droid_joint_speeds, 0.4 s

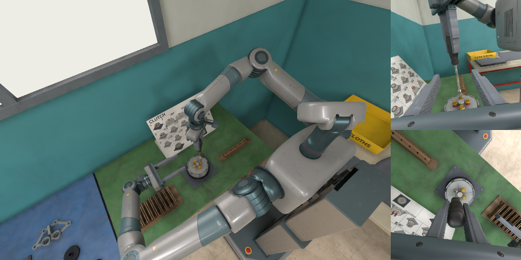R joints 119 -13 -99 90 120 -76 67, 426 223 280, 0 1 -100, -50 87 1, 29. L joints 41 84 -62 101 -6 76 -110, 430 348 231, -5 -100 -3, -100 5 0, 70. Torso joints 711. Base. Camera -1 473 1065, 53 -30 -80, -57 -82 -8

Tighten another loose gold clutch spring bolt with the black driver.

[0.00, 0.00, 0.00, -0.01, 0.00, -0.01, -0.01, 1.00, 0.00, 0.00, 0.00, 0.00, 0.00, 0.00, 0.00, 0.45, 0.000, 0.000, 0.000, 0.000]
